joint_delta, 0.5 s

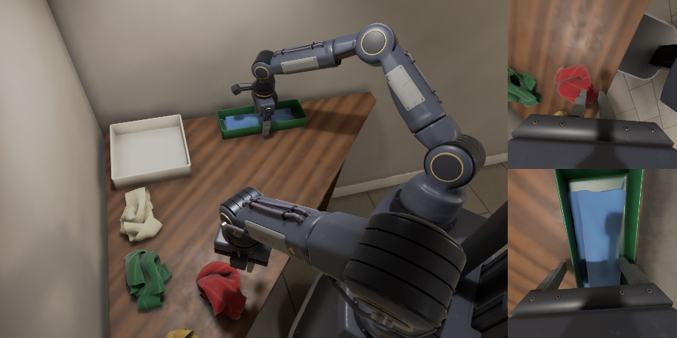R joints 16 59 19 61 -41 65 -32, 617 -277 32, 0 0 -100, 71 -71 0, 100. L joints 3 16 4 117 -28 51 -55, 382 234 132, 0 -1 -100, -97 -26 1, 22. Torso joints 460. Base. Camera 223 521 889, 28 -55 -78, -86 -50 4

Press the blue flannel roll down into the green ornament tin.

R500503499501499496501500 B500500500
